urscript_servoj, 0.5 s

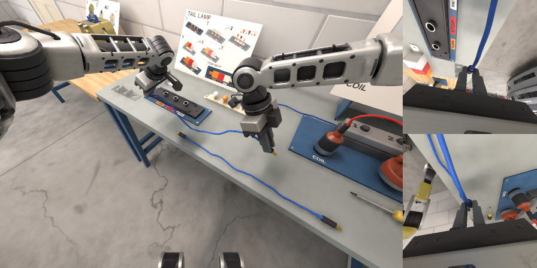R joints 97 28 -112 98 100 -100 16, 379 -189 927, -29 -41 -86, 79 -62 3, 13. L joints 92 15 -111 58 71 -79 -75, 628 200 925, 30 42 -85, -82 57 -1, 13. Torso joints 426. Base. Head 0 50. Camera 116 0 1295, 64 0 -77, 0 -100 0
servoj([1.6851, 0.4968, -1.9607, 1.7140, 1.7462, -1.7414, 0.2764]) # right
rq_move(224) # right
servoj([1.5986, 0.2538, -1.9413, 1.0065, 1.2360, -1.3714, -1.3153]) # left
rq_move(225) # left
set_torso([0.426])
set_base([0.000, 0.000, 0.0000])
set_head([-0.0007, 0.8790])

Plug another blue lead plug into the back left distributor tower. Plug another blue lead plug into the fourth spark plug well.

servoj([1.7491, 0.4915, -1.8609, 1.5782, 1.7000, -1.5959, 0.3329]) # right
rq_move(254) # right
servoj([1.6598, 0.4089, -1.7538, 1.0867, 1.4935, -1.4743, -1.3984]) # left
rq_move(254) # left
set_base([0.000, 0.000, 0.0004])
set_head([-0.0004, 0.8763])
